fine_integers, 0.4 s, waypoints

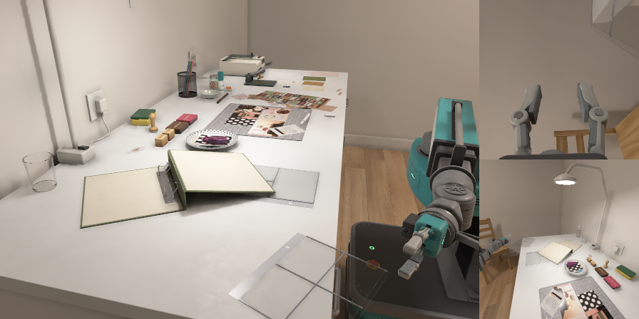R 256 715 816, 49 87 -2, -1 -2 -100, 34. Camera 381 1228 1200, 24 -87 -42, -96 -26 0
25605,71541,81605,-15560,4001,-3964,3400

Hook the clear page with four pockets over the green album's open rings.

25576,71560,74907,-15373,3947,-3996,3399
